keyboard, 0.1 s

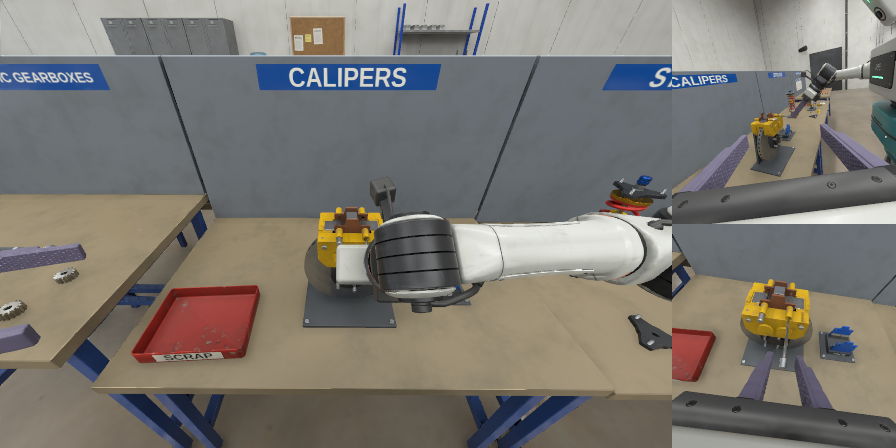R 66 330 324, 0 74 67, 100 0 -1, 39. L -347 233 199, 91 11 41, 41 0 -91, 128. Base. Camera 1366, 0 57 82, 100 0 0

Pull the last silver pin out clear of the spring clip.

R> a6 r8 w8
